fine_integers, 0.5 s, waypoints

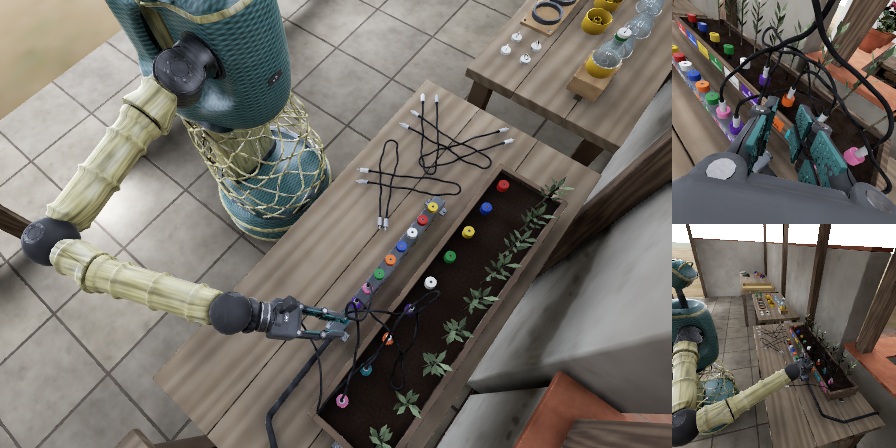R 787 -503 161, 76 49 -43, 54 -84 0, 26. Camera 931 -605 1100, -28 30 -91, 81 59 -5
78687,-50285,16072,-23266,-6869,-14709,2576

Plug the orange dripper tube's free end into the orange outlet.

74844,-51014,15791,-28356,-5126,-9224,2575
